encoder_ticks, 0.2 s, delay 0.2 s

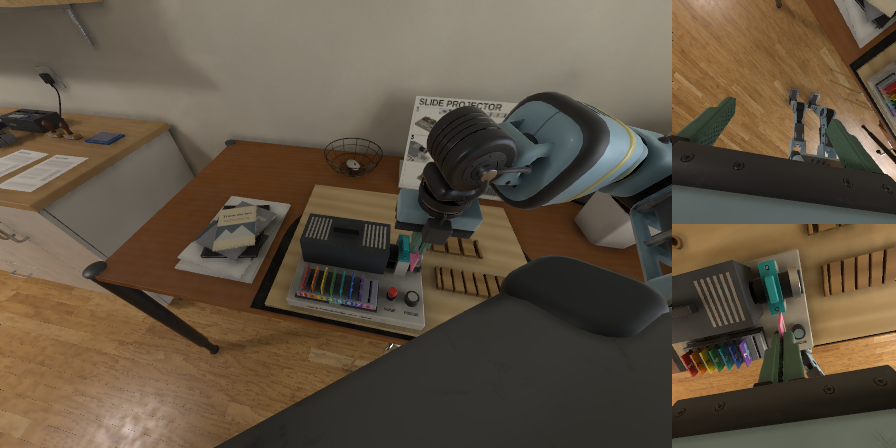R joints 113 67 -77 140 -87 100 -72, 348 -275 185, 8 -6 -100, -57 -82 0, 2. L joints 150 58 -86 107 -60 115 -123, 397 304 401, 0 0 -100, 0 -100 0, 110. Torso joints 419. Base. Head -24 47. Camera 180 -33 521, 62 -28 -73, -41 -91 0
3333,2809,1174,3642,1054,3182,1228,2,3753,2702,1075,3264,1361,3360,649,110,419,0,0,2048,1772,2586

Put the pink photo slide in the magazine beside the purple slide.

3297,2610,1140,3641,982,3185,1418,3,3753,2702,1075,3265,1362,3359,651,110,419,0,0,2048,1772,2585
